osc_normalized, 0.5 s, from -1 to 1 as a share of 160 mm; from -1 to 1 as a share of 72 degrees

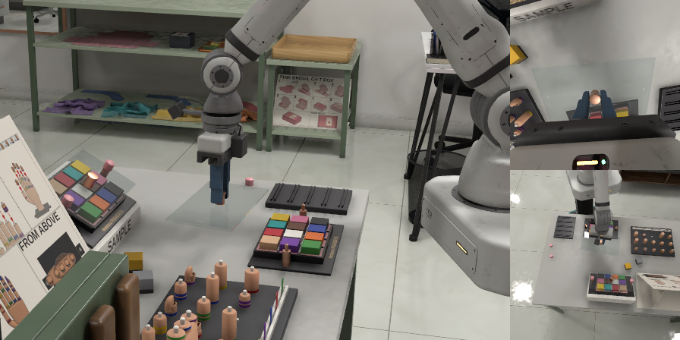R 558 -73 74, 0 0 -100, -46 -89 0, 20. Camera 744 1344 606, -16 -93 -32, -99 16 3

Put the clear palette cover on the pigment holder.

[-0.656, 0.236, -0.069, -0.004, 0.000, 0.070, 0.99]
